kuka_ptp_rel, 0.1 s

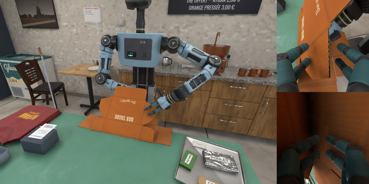R joints 21 9 -85 91 -29 -79 -91, 392 43 805, 77 1 -64, -64 0 -77, 12, tips 19 -14 131, 19 14 131, -19 14 131, -19 -14 131. L joints 20 71 -53 115 111 -46 -1, 350 148 907, 0 -77 -64, -97 15 -18, 56, tips 19 36 131, 19 -36 131, -19 -35 131, -19 36 131. Torso joints 773. Base. Camera 1094 264 1364, -88 -23 -41, -26 97 2

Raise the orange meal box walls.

R: GRIP(28.1)
L: GRIP(56.4)
